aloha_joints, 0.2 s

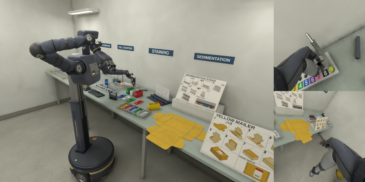R joints 9 120 21 118 110 -69 37, 423 -330 533, 0 0 -100, 100 0 0, 96, tips 15 -12 123, 21 106 124, 4 106 125, -13 107 122, -28 104 102. L joints -28 50 43 64 55 -43 19, 274 791 61, 17 -9 -98, -46 -89 0, 4, tips 16 -33 124, 16 -58 125, 7 -45 62, -10 -43 56, -22 -42 51. Torso joints 812. Base. Camera 901 -1254 777, -25 90 -36, 96 28 2
[-0.495, 0.874, 0.747, 1.114, 0.964, -0.754, 0.328, 0.04, 0.016, -0.033, 0.124, 0.016, -0.058, 0.125, 0.007, -0.045, 0.062, -0.010, -0.043, 0.056, -0.022, -0.042, 0.051, 0.160, 2.098, 0.360, 2.065, 1.912, -1.204, 0.651, 1.00, 0.015, -0.012, 0.123, 0.021, 0.106, 0.124, 0.004, 0.106, 0.125, -0.013, 0.107, 0.122, -0.028, 0.104, 0.102, 0.812, 0.000, 0.000, 0.000]

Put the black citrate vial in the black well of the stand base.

[-0.476, 0.869, 0.729, 1.090, 0.966, -0.735, 0.312, 0.00, 0.017, -0.044, 0.120, 0.018, -0.048, 0.122, 0.007, -0.045, 0.063, -0.010, -0.043, 0.056, -0.022, -0.042, 0.050, 0.162, 2.097, 0.359, 2.065, 1.912, -1.205, 0.650, 1.00, 0.015, -0.012, 0.123, 0.021, 0.106, 0.124, 0.004, 0.106, 0.125, -0.013, 0.107, 0.122, -0.028, 0.104, 0.102, 0.812, 0.000, 0.000, 0.000]
